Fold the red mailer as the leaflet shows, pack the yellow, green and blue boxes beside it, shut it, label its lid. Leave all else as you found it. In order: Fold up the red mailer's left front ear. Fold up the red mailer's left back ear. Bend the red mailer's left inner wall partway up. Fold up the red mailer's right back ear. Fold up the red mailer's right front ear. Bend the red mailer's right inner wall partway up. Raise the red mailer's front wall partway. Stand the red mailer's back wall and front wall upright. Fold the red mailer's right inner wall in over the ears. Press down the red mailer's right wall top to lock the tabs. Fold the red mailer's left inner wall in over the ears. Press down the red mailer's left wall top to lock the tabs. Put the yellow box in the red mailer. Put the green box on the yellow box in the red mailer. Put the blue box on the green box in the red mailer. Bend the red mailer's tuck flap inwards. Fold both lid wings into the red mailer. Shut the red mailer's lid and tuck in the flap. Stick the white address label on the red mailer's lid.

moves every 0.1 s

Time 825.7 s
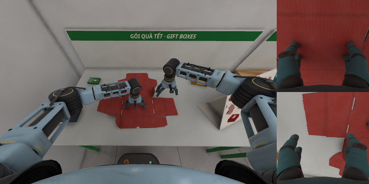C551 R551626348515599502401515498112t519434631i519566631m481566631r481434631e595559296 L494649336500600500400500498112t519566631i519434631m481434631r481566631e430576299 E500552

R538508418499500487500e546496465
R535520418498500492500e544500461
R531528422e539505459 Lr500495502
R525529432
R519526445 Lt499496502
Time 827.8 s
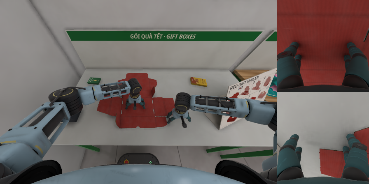C551 R565645311523597501403523498112t519434631i519565631m481563633r481434631e614563277 L494649337500600501400500497112t518566631i519434631m481434631r481566631e430576300 E500552

R493503500i500501499m500505498
Ri500502499 Li500505503
R497501500m500505498 Lr500493503
Ri500505498m500507497 Lt500495503
R498499500i500506498 Lm500504501
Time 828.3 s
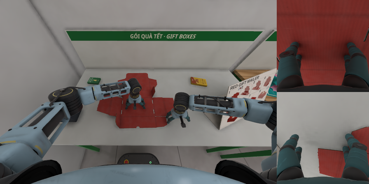C551 R564645311523597501403523498112t519434631i519562632m481563632r481434631e613563278 L494649336500600500400500498112t519566631i519434632m481434631r481566631e429576299 E500552

R498498500i500507498m500508497
R498495499m500509496
R497491499500500501500i500507497 Li500505501m500503501
R497488500500500506500i500507497
R496486500500500511500i500508497m500509496 Lt500494501r500492502
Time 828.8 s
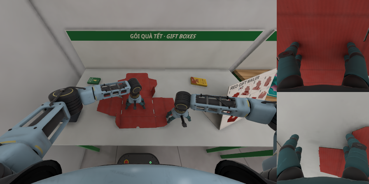C551 R564643310523597501403523498112t519434631i519564632m481564632r481434631e614562277 L494649336500600500400500498112t519567632i519434631m481434631r481567631e429576299 E500552

R492483500500500514500i500508497
R486481500500500515500i500509496m500510496
R478481500499500516500 Lr500492503
R470484500499500516500i500510495
R462489500500500515500i500512495m500513495 Li500504502
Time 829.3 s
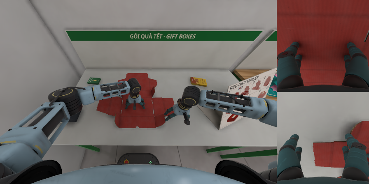C551 R557635311500600500400500498112t519434631i519562632m481562633r481434631e618559271 L494649337500600500400500498112t518566631i519435631m481435631r481566631e429576300 E500552

R456496500500500512500i500513494m500514494e492503513 Lm500502501
R450506499i500513494m500515494e481507528 Lm500501501
R449514499499500499500 Li500503501
R455518499500500496500i500498501m500499500 Lt500495502i500503501
R462522499500500495500i500494504m500495502
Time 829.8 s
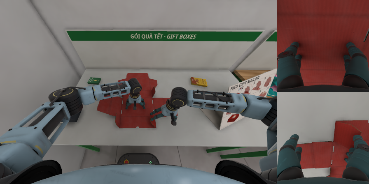C551 R539638310493600500400493498112t519434631i519578625m481578626r481434631e612562280 L494649336500600500400500498112t518565631i519434631m481434631r481565631e430576299 E500552

R472525499500500495500i500491505m500492503 Lt500496502m500502501
R481524499i500489505m500491504 Lr500494502
R490518499i500488506m500489505
R498509500i500487506m500488505
R508493500500499500500i500486506m500487506 Lt500497501
